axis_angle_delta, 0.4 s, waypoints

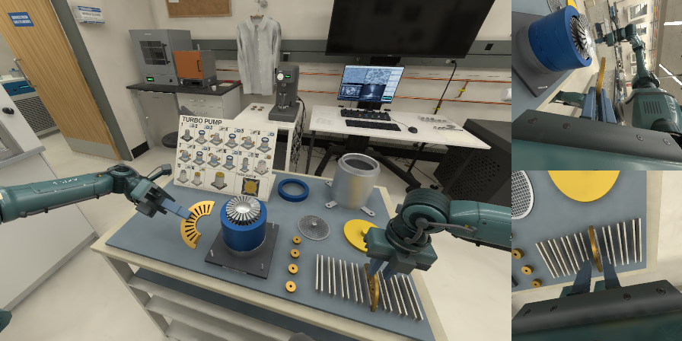R 413 -220 92, 1 1 -100, -8 -100 -2, 21. L 405 247 193, -19 -95 -23, -48 -11 87, 6. Base. Head 11 34. Camera 116 18 549, 81 16 -57, 20 -98 0

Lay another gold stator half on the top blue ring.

right position: 0.0 0.0 0.0; rotation: -0.77 -0.63 0.06 0.3
left position: 6.7 2.1 -1.2; rotation: -0.25 0.97 0.09 26.8; gripper: 0.0
base: 0.0 0.0 0.0
